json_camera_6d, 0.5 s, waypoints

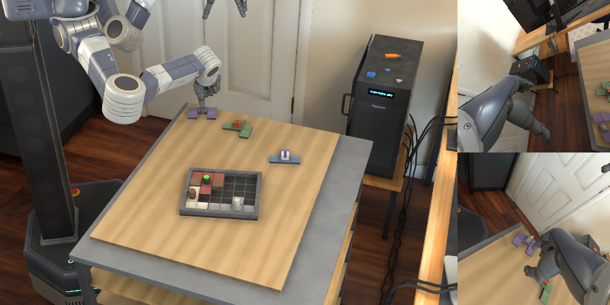R -79 -147 1855, 1 79 62, -2 -62 79, 24, tips 15 20 125, 15 75 126, 6 43 74, -10 40 66, -22 39 60. L -14 -424 1892, 0 78 62, -99 10 -13, 96, tips 15 12 123, 21 -106 124, 4 -106 125, -13 -107 122, -28 -104 102. Base. Camera 1130, 0 -79 -62
{"right": {"position": [-0.079, -0.147, 1.855], "rotation": [-1.000, 0.020, -0.012, -0.021, -0.616, 0.788], "gripper": 0.024, "thumb": [0.015, 0.020, 0.125], "index": [0.015, 0.075, 0.126], "middle": [0.006, 0.043, 0.074], "ring": [-0.010, 0.040, 0.066], "little": [-0.022, 0.039, 0.060]}, "left": {"position": [-0.014, -0.424, 1.892], "rotation": [0.167, 0.611, -0.774, -0.986, 0.104, -0.131], "gripper": 0.096, "thumb": [0.015, 0.012, 0.123], "index": [0.021, -0.106, 0.124], "middle": [0.004, -0.106, 0.125], "ring": [-0.013, -0.107, 0.122], "little": [-0.028, -0.104, 0.102]}, "base": [0.000, 0.000, 0.000]}

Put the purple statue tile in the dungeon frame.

{"right": {"position": [-0.083, -0.190, 1.929], "rotation": [-0.999, -0.024, 0.033, 0.041, -0.620, 0.783], "gripper": 0.024, "thumb": [0.015, 0.019, 0.124], "index": [0.014, 0.075, 0.126], "middle": [0.006, 0.043, 0.074], "ring": [-0.010, 0.041, 0.065], "little": [-0.021, 0.039, 0.059]}, "left": {"position": [-0.014, -0.424, 1.891], "rotation": [0.166, 0.610, -0.775, -0.986, 0.104, -0.130], "gripper": 0.096, "thumb": [0.015, 0.012, 0.123], "index": [0.021, -0.106, 0.124], "middle": [0.004, -0.106, 0.125], "ring": [-0.013, -0.107, 0.122], "little": [-0.028, -0.104, 0.102]}, "base": [0.000, 0.000, 0.000]}
